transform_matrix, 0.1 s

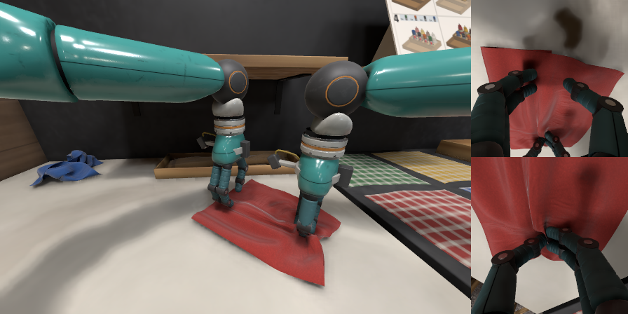R 416 -159 17, 0 0 -100, 81 -58 0, 0, tips 0 -11 145, 12 3 147, -12 2 146. L 511 -27 32, 3 -3 -100, 80 -60 4, 36, tips 0 28 145, 12 -25 147, -12 -25 147. Base. Head -5 22. Camera 200 -8 250, 92 -8 -38, -9 -100 0
right matrix: 0.583 0.813 -0.002 0.416 0.813 -0.583 0.004 -0.159 0.003 -0.004 -1.000 0.017; gripper: 0.000; thumb: 0.000 -0.011 0.145; index: 0.012 0.003 0.147; middle: -0.012 0.002 0.146
left matrix: 0.602 0.798 0.029 0.511 0.798 -0.602 -0.026 -0.027 -0.003 0.039 -0.999 0.032; gripper: 0.036; thumb: 0.000 0.028 0.145; index: 0.012 -0.025 0.147; middle: -0.012 -0.025 0.147
base: 0.000 0.000 0.000
head: -0.088 0.386

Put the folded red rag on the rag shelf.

right matrix: 0.583 0.812 -0.005 0.415 0.812 -0.583 0.002 -0.160 -0.001 -0.005 -1.000 0.015; thumb: 0.000 0.014 0.132; index: 0.012 -0.016 0.136; middle: -0.012 -0.016 0.136
left matrix: 0.616 0.787 0.029 0.513 0.788 -0.615 -0.026 -0.031 -0.003 0.039 -0.999 0.032; gripper: 0.041; thumb: 0.000 0.030 0.145; index: 0.012 -0.028 0.147; middle: -0.012 -0.028 0.147
